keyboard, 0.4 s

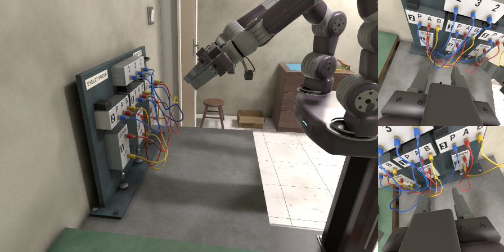R 2 241 945, -71 71 0, 18 17 97, 50. L 25 208 775, -75 65 13, 14 -3 99, 50. Base. Camera 592, 0 42 91, 100 0 0

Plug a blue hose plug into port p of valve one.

R> d30 r26 w64 i8 q2 j2 L> a20 f2 w4 k1
